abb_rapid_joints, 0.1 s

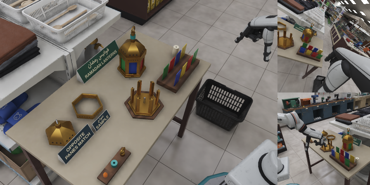R joints 39 -14 108 8 68 -66, 476 -206 333, 0 0 -100, 100 0 0, 97, tips 21 -16 175, 22 143 178, 9 62 106, -14 57 94, -30 54 87. Torso joints 462. Base. Camera 81 793 1059, 50 -43 -75, -61 -79 5
MoveAbsJ [38.6,-14.1,108.3,7.6,68.2,-65.9], vmax, fine, tool0;
g_MoveTo 97.0;
Set_thumb [21.4,-15.8,175.2];
Set_index [21.7,143.2,177.9];
Set_middle [8.6,61.7,105.5];
Set_ring [-13.7,56.6,93.8];
Set_little [-30.3,54.3,87.3];
Set_torso [461.6];
Set_base [0.0,0.0,0.0];

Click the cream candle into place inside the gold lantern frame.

MoveAbsJ [38.4,-13.9,108.2,7.4,68.2,-65.6], vmax, fine, tool0;
Set_thumb [21.2,-15.5,175.3];
Set_index [21.6,148.4,175.9];
Set_middle [8.6,61.5,106.0];
Set_ring [-13.7,56.7,93.5];
Set_little [-29.8,54.3,86.2];
Set_base [30.5,3.0,3.2];
